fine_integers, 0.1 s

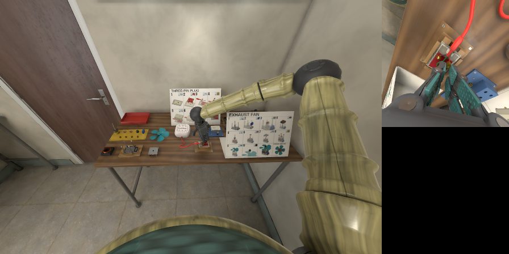R 733 -159 73, 8 -27 -96, 96 29 0, 10. Camera 134 -8 710, 75 -7 -66, -9 -100 0
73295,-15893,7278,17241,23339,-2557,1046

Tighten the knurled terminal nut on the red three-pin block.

72605,-15965,7150,22615,18652,-3368,0
